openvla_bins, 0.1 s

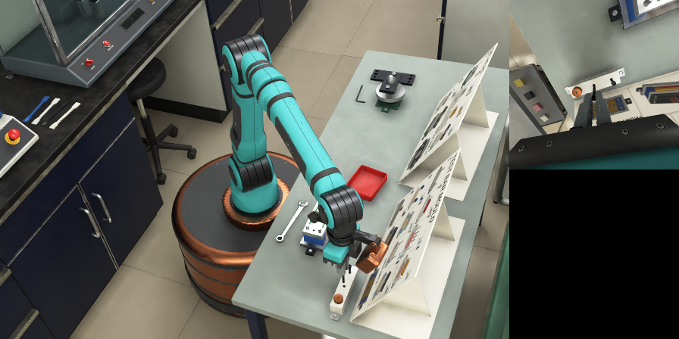R 219 244 1533, 12 71 69, 52 -64 57, 8. Camera 1370, -13 -71 -69

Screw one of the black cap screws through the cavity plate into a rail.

122 113 132 127 117 118 0
